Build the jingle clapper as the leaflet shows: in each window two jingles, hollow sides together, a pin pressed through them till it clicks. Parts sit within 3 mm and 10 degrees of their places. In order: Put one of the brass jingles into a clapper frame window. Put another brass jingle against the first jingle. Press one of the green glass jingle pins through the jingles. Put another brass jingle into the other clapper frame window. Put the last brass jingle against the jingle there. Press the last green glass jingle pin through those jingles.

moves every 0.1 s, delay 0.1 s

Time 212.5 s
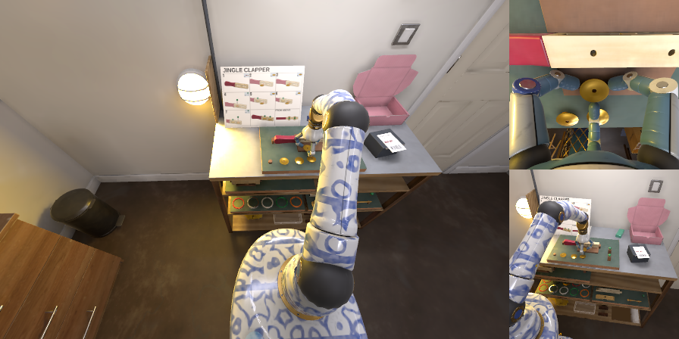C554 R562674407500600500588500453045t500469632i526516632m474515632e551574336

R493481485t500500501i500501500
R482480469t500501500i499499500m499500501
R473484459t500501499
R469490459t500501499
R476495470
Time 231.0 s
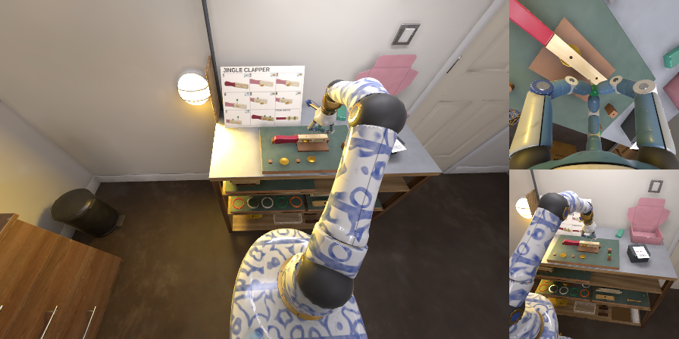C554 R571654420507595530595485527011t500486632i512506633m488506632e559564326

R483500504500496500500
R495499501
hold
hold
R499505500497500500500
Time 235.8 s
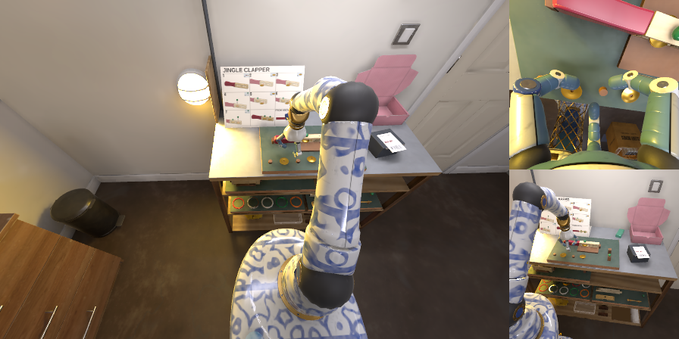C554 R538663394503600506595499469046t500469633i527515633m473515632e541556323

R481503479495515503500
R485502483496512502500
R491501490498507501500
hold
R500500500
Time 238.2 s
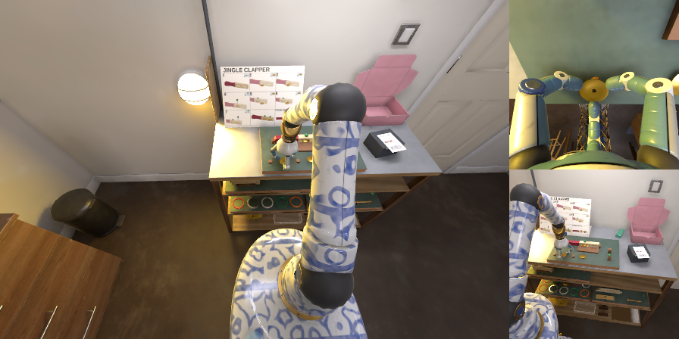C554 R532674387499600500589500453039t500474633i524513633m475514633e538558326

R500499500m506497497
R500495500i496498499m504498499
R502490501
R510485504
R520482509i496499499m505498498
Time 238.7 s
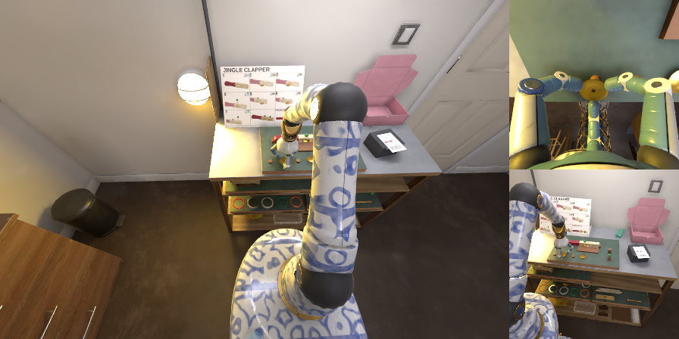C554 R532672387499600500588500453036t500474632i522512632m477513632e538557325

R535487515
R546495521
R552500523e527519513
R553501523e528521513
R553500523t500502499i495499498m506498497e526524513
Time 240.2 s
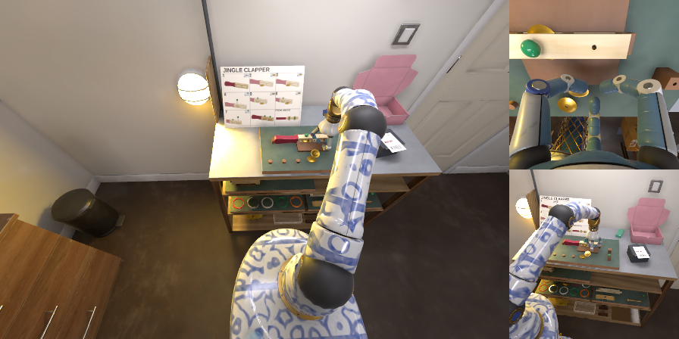C554 R579667408499600500588501453020t500482632i515509633m484509633e560576334

Rt500504500i496497500m504497500
Rt500504500i496498500m504497500
Rt500504500i496498500m504498500
Rt500504500i496498500m504498500
Rt500504500i496498500m505498500
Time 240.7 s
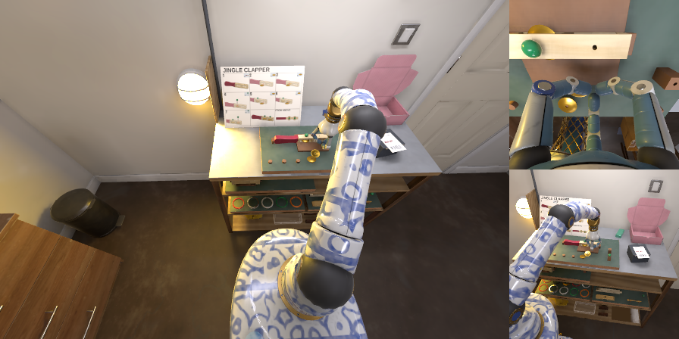C554 R578667408499600500588501453005t500488632i508505633m491505633e560576334

Rt500504500i496498500m504497500
R499500499500497500500t500494500i507504500m494504500
R498499497500493500500t500488500i512507499m488507499
R497499495500488500500t500483500i516510499m484509499
R495499494500484500500t500483501i516509500m484509500
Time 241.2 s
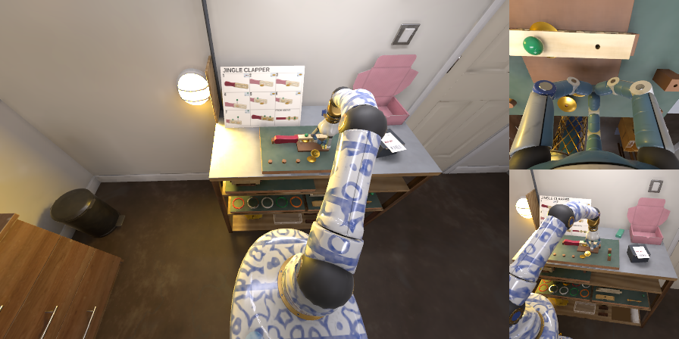C554 R578667407499600500592501460016t500483633i513508632m486508633e561575333

R494499494500482500500
R494499494500482500500
R495499493500482500500
R494499493500482500500
R494498493500481500500t500500499
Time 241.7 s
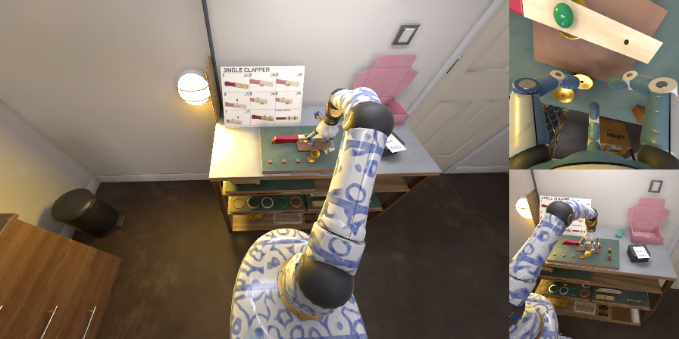C554 R575667404500600500600500492046t500469634i527515633m473515633e561571331

R494499493499482500500
R495499494499483500500
R496499495500485500500
R497499496500490500500
hold
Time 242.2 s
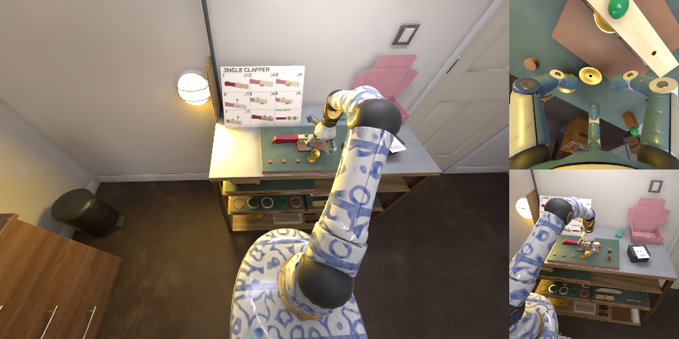C554 R572666401500600500598500521046t500469633i527515633m473515633e561568329

hold
hold
R499505498507501501500
R498511497514503502500
R498513496518504503500
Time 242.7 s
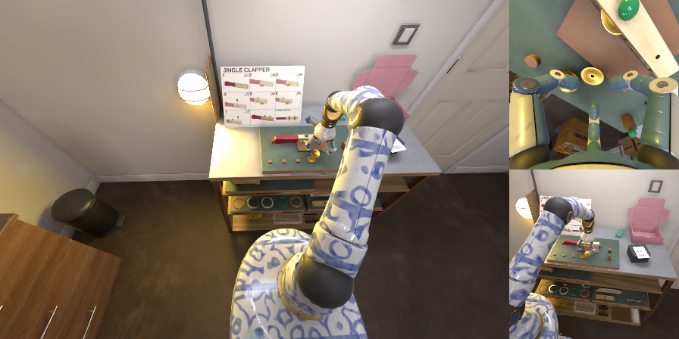C554 R572668400499600506597499523046t500469633i527515633m473515633e562564325

R498515497517503503500
R498515499511502502500
R499514501505501501500
R500509502
hold
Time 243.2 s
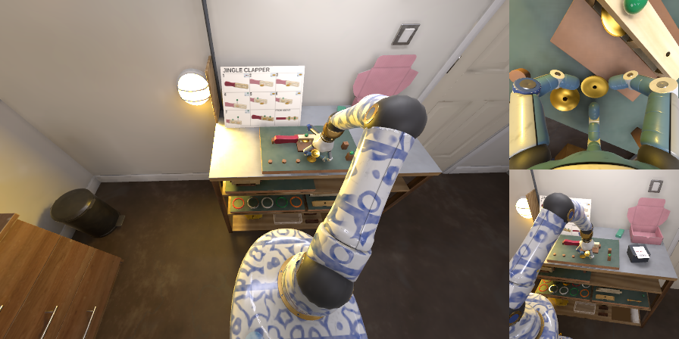C554 R571675400497597526598498519046t500469633i527515633m473516633e565562322

hold
Rt500504500i495498500m504498501
hold
Rt500503500i495498500
Rt500505500i496497500m504498501
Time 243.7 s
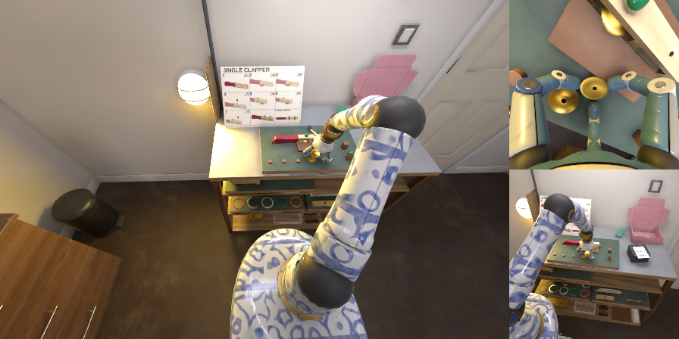C554 R571675401497597526598498519039t500472633i523514633m476514632e565563323

Rt500505500i496497500m504498501
Ri496497500m504498500
R499502500t500500499i498498499m502499499
Rt500502498i496497497m504497497
R499500500i495497497m505497497
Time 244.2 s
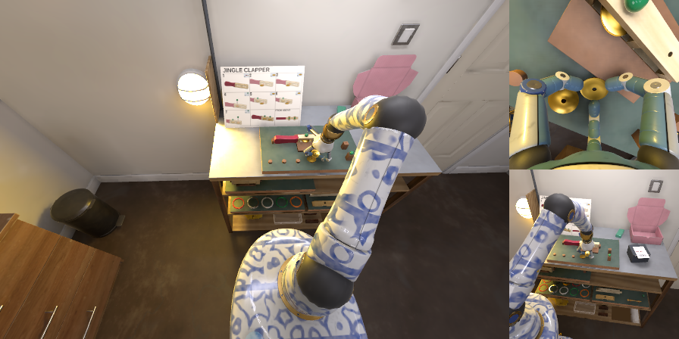C554 R571675401497596526598498519035t500474633i522513633m478513633e565563323

R499496500t500503498
R501488501
R502479502500501500500t500502499i496499499m503498499e502492492
R503479503499504501500e500494494
R504485505497508501500i496499498e495499501
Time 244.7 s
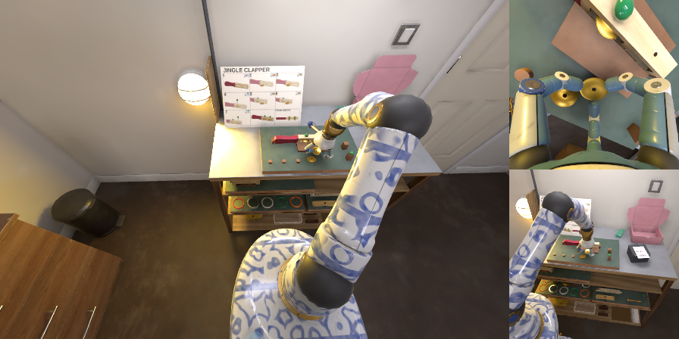C554 R572668401497597526599499516035t500474633i522513633m477513633e565560320

R505492506495512501500
R505497506494515501500
R506499506493516501500
R506500507493516501500
R506501507494517501500
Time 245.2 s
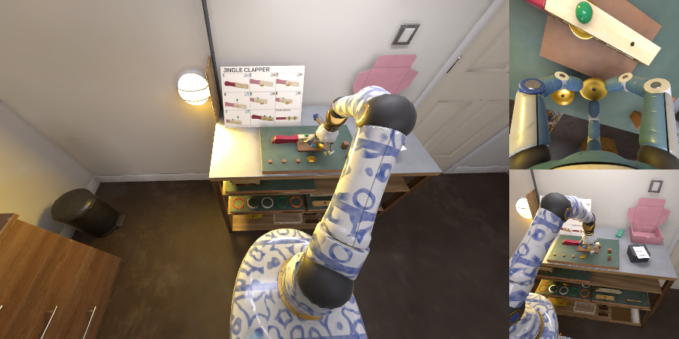C554 R574666404500599516600501493035t500474633i521513633m477513633e562563324

R506501506494517501500
R506500506494516502500m504498498
R506500506493516502500i497498499
R505500506494515501500
R504500505495513500500
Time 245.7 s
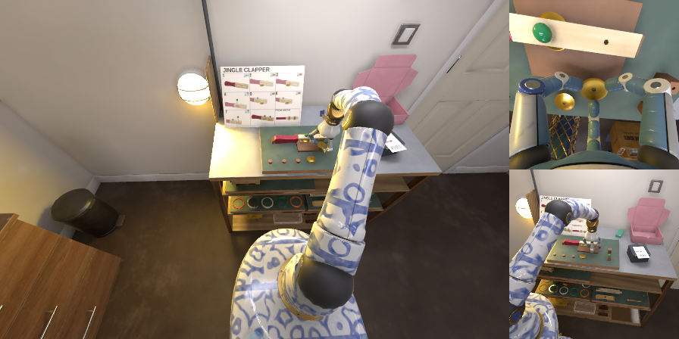C554 R578667407500600503592501460035t500474633i521513633m477513633e559573332

R503500503497508500500
R502500502498504500500
hold
hold
hold
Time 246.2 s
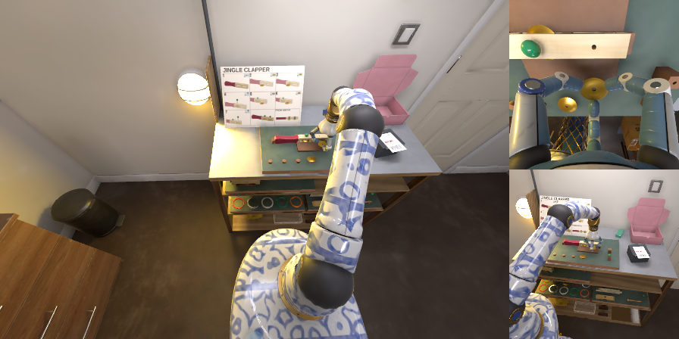C554 R579667408500600499588500453035t500474633i522513633m478513633e559576335

R500509499501499500500
R500518499
R501517500
R500512500
R500506500
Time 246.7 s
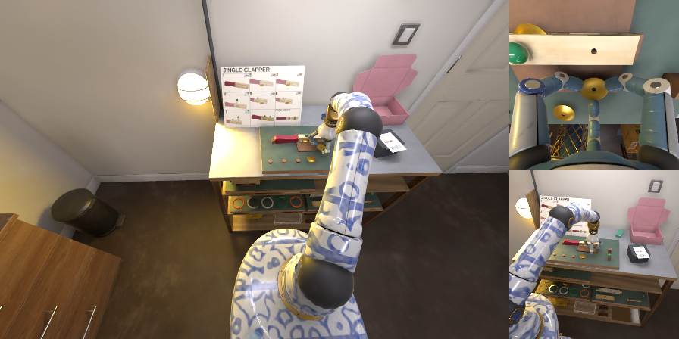C554 R579673408500600500589500454035t500474633i522513633m478513633e560578335

hold
Rm504497498
Ri496498498
Ri497499499
Rt500501500i499500500m501499500
Rt500499500i501500500m499500500
Rt500498500i501501500m499501500
Rt500497500i502501500m498501500
Rt500497500i503502500m497502500
Rt500497500i504502500m496503500
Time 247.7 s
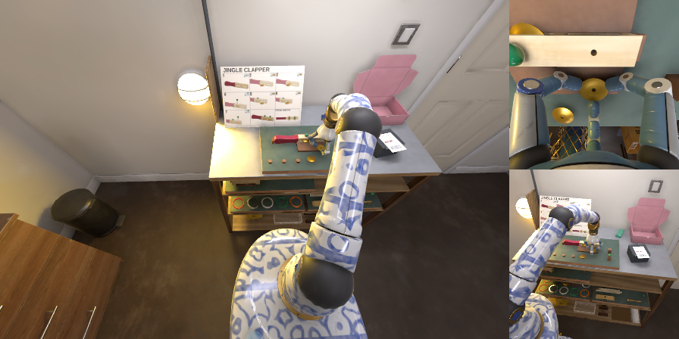C554 R579674408500600500589500454039t500472633i523513633m476513632e560579336

hold
Rm498501500
hold
R500498499
R500491497
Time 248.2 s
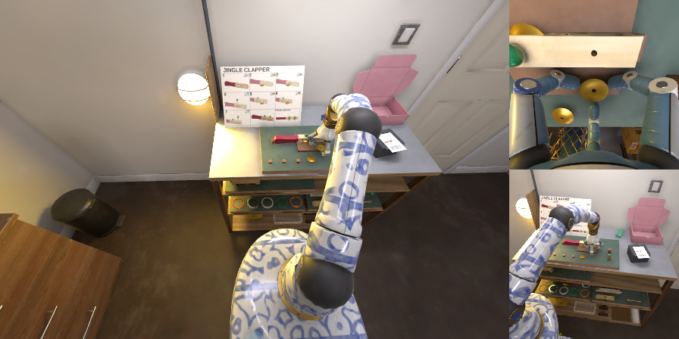C554 R579674408500600500589500454046t500469633i526515633m473515632e560579336

R498483493
R487482479
R475484467
R467490463e487461475
R468495467
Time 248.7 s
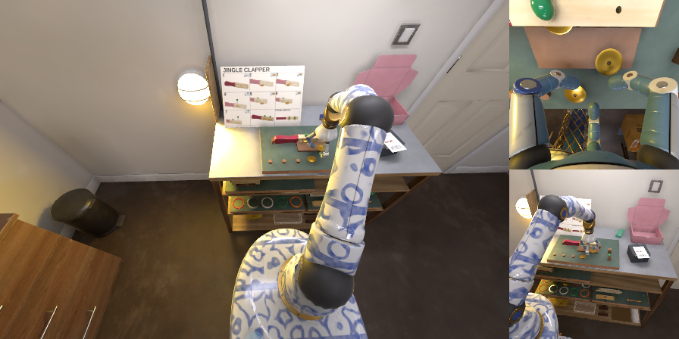C554 R570666396500600501589500454046t500469633i526515633m473515632e555563327

R480498480
hold
hold
R500501500
R499502500499500500500
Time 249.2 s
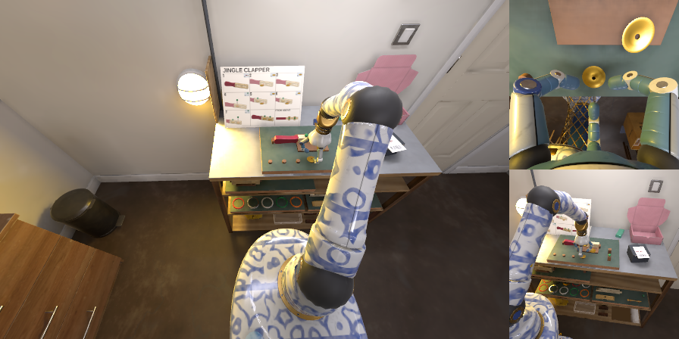C554 R565666391500600500589500454046t500469633i526515633m473515632e553558323

R499511502494500498500
R499521503489501496500
R500524502491501497500
R500519500496500499500
R501510499
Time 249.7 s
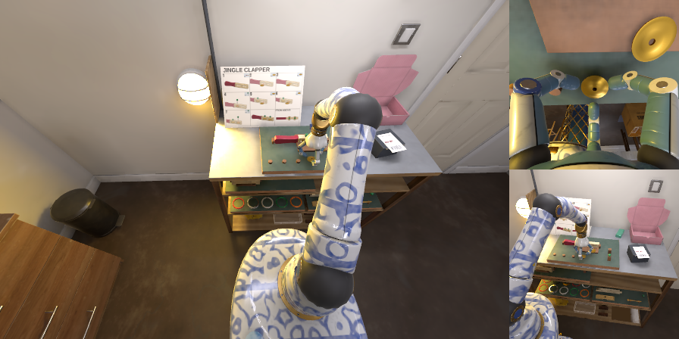C554 R564675391503599488588492454046t500469633i526515633m473515632e551568332

R500503500
hold
hold
Rt500503500i496498500m504498500
hold
Rt500503500i496498500m504498500
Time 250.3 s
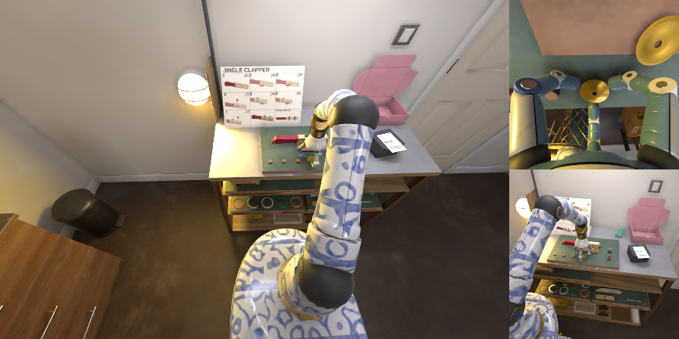C554 R564676391503599488588492454041t500471633i524514633m475514632e551568332

Rt500506500i499500500m504498500
Rm500501500
Rt500500499i498499499m501500499
Rt500501498i495497497m505498497
Ri494496497m506496497
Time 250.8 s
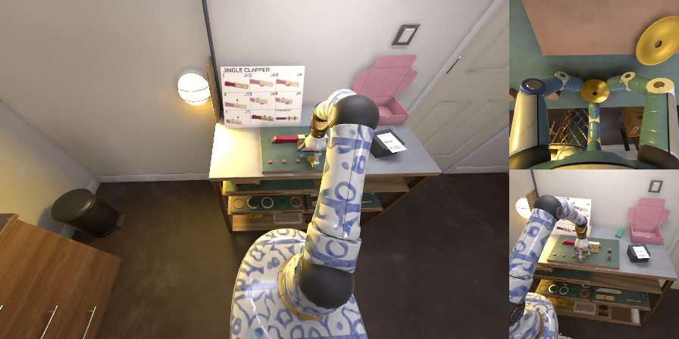C554 R564676391503599488588492454039t500473632i524514633m476514632e551568332

R500498500t500502499
R500493500
R502487502i496499499m503498499
R506479506501500500500t500503499
R514479516503500501500
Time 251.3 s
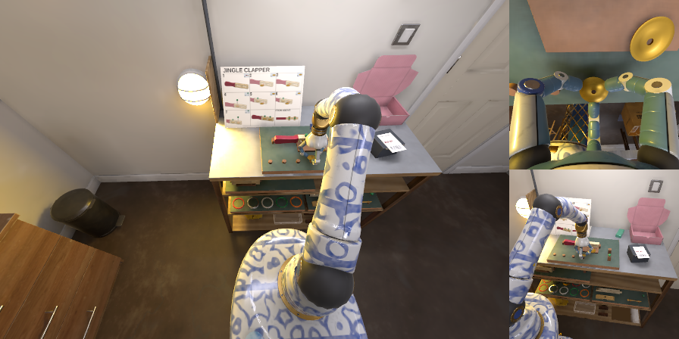C554 R566670392503599489588492454036t500473632i522512632m477513632e551566330

R524488528505500502500
R529497533506500502500
R528500531507500502500
R521500523506500502500
hold
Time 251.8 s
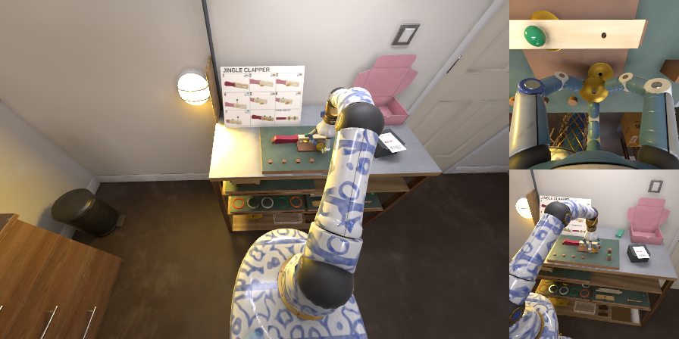C554 R578667407499600498588500453036t500474633i522513632m477513632e559576334

R502500503
hold
R500500500
R500504500
R500512500501500499500
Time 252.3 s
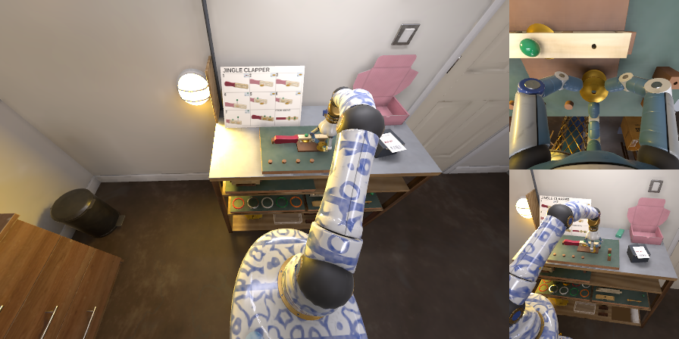C554 R579668408499600500588500453036t500474633i522513632m477513632e559576335

R500516501
R500514501
R500509500
hold
Rt500504498i497497499m504498499
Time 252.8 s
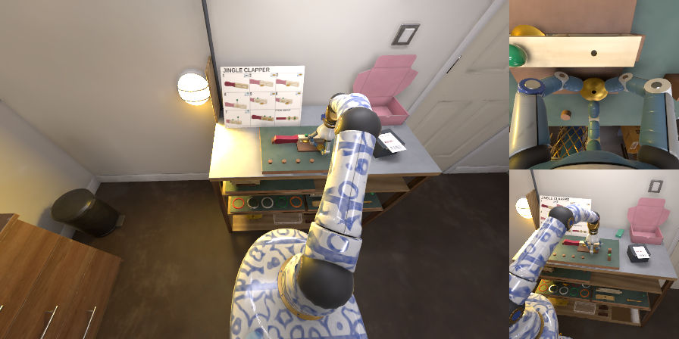C554 R579674408500600500588500453035t500474632i521513632m478513632e559579336

hold
hold
Rt500502499i498498499m502499499
Rt500499500i499500500m500499500
Ri501501500m499500500
Rt500498500i502501500m498501500
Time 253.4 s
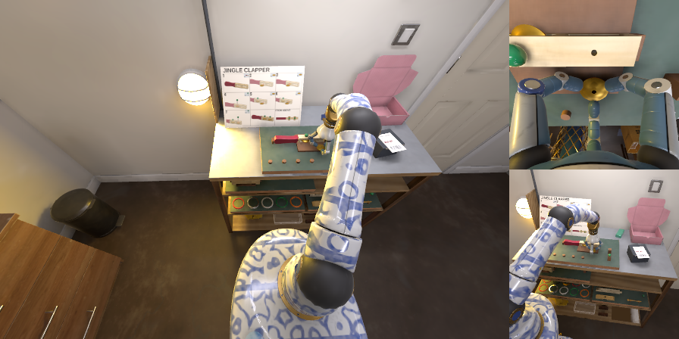C554 R579674408500600500588500453035t500474632i521513632m478512632e559578336

Rt500497500i503502500m497502500
Rt500496500i504502500m496502500
Ri504502501m496503501
Rm497502501
R500494500m499501501
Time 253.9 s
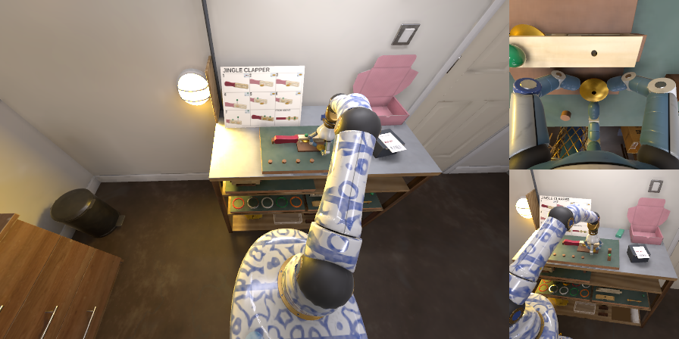C554 R579674408500600500588500453044t500469632i525515632m474515631e559579336

R500483500
R500481500
R500490499
hold
hold
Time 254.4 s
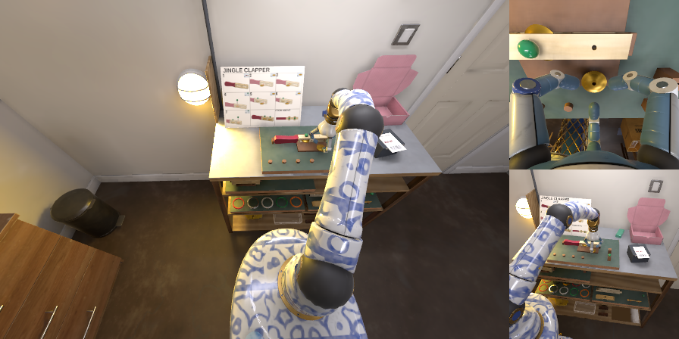C554 R579668408500600500588500453045t500469632i526515632m473515632e559576335

R500500499502496499500t500501500i498499500m502499500
R500500498504491498500t500507500i493496500m507496500
R499499496505487497500t500510500i490494500m510494500e503486490
R499499496506484496500t500511500i490494500m510494500
R500500496507483496500t500501500i499499499m501499499
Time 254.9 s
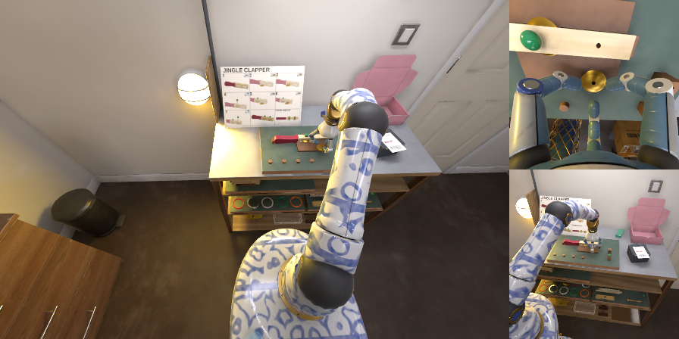C554 R579668407503600505593500464034t500475632i521512632m478512632e559572332

R500500496507484497500t500504497i493496495m507496495
R500500496507484497500t500500501i498499500m503499500
R500500496507484496500t500502501m503499502
R500501496506484496500t500503502i500500503m500500503
R500500496507483497500t500503499i497498499m503498499
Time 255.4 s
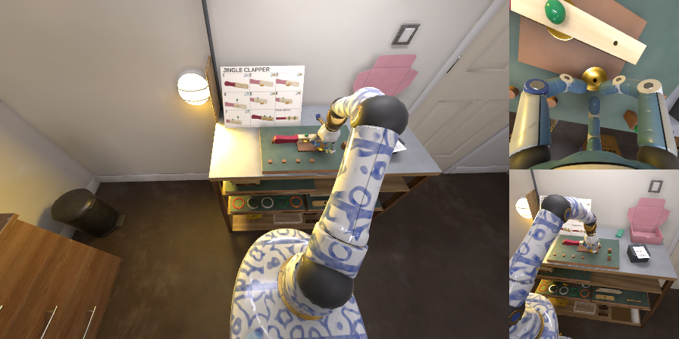C554 R579668406506598521600495496020t500480632i515509632m486509632e561563325

R501500495507483497500t500508495i489494493m510494493
R501500495507483496500t500501499i498499499m502499499
R500501496507484496500t500500501i503501502m497501502
R500500497507484497500i506503504m494503504
R500500496506484497500t500499502
